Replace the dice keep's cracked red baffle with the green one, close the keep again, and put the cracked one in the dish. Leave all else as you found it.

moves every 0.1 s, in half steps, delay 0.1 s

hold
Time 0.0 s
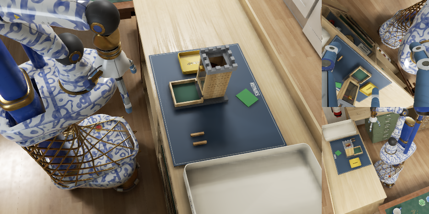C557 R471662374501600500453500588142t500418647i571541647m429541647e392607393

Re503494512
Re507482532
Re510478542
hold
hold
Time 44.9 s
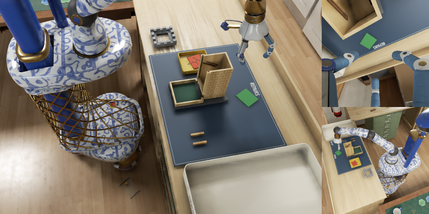C557 R584679419522597499556488582077t500454647i540523646m460523647e494619444

R528616458501400492500
R525618461501410492500
R518614475500436494500
R510604487500464494500
R505582496500484497500
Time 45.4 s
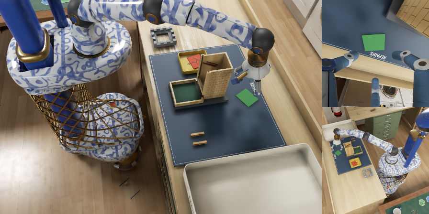C557 R589708410521596517485486598077t500454647i540523646m460523647e501644431

R502560499
R502534499
hold
hold
hold
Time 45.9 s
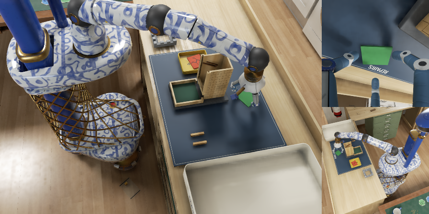C557 R590719409521596518481486597077t500454647i540523646m460523647e502647430

R497506500506504492500
R492512499513508484500
R490512498510508487500
R496512498505504493500
hold
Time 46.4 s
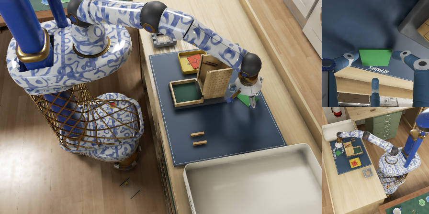C557 R589721409530593522484482597077t500454647i540523646m460523647e498642426

hold
hold
hold
R501500502t500503500i498499500m502499500
Rt500508500i493496500m507496500
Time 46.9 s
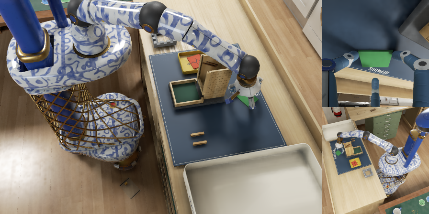C557 R589722409530593523484481597076t500454647i540523646m460523647e498642426

Rt500512500i490494500m510494500
Rt500512500i490494500m510494500
Rt500501500i499499500m501499500
Rt500504498i495495498m502499498
Rt500507498i490492497m505497498
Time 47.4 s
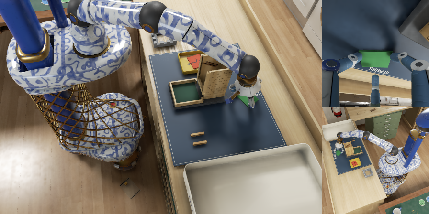C557 R589722409530593523484481597062t500461647i535522647m469518646e498642426

Rt500509498i489491497m508496498
Rt500509498
hold
hold
R500486500
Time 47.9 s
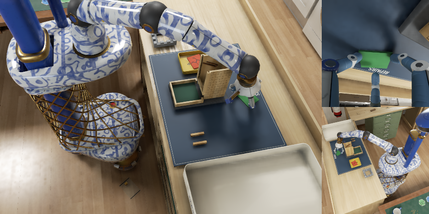C557 R589722410530593523484481597055t500461647i533524647m476514645e498642426

R500466500
R503438500
R504418499
R504404499501502502500
R502396499500504500500
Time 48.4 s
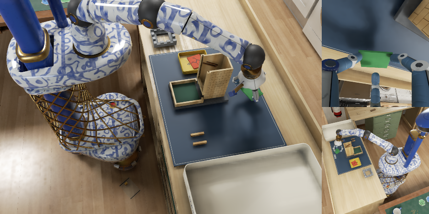C557 R590706409530593523484481597055t500461647i533524647m476514644e497637427

R497392500500512500500
R491386502500522500500
R483380504501532502500
R471382506501538502500
R443402506500538503500
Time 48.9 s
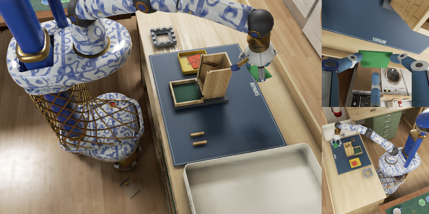C557 R587676410534593516506481598055t500461647i533524647m476514644e491623433

R413428505498534507500
R390458506498526510500
R379482508498520513500
R376496508498518513500
R374498509498516513500
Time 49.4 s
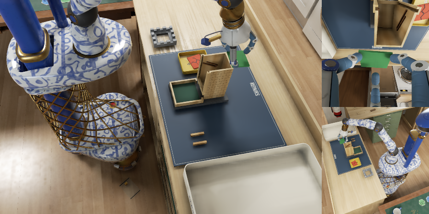C557 R559666411531595506530484594055t500461647i533524647m476514644e467598443

R376502508496516517500
R381510511493514526500
R396526520486514543500
R417538523480512556500
R463542518483508545500
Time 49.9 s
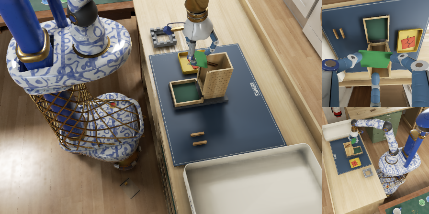C557 R530670415504600494545504589055t500461647i532524647m476514644e456590453

R502538512491504526500
R512524505
hold
hold
hold
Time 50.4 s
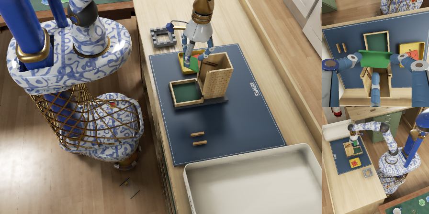C557 R530675416493599490546513588055t500461647i532524647m476514644e462592452

hold
R503502500
R507504502
R511504501
R513504502498498501500
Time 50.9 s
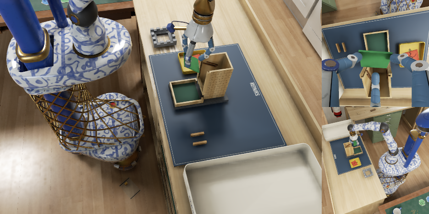C557 R531676416492599490545513588055t500461647i532524647m476514644e463593452

R511502501
R510502502
R510504502
R510506502
R511506501
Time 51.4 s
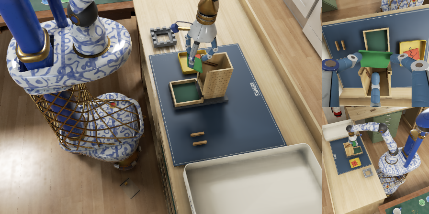C557 R534677417492599489544514589055t500461647i532524647m476514644e465594452

R511504501
R510504502
R505504503
R503502503
R503502500504494499500
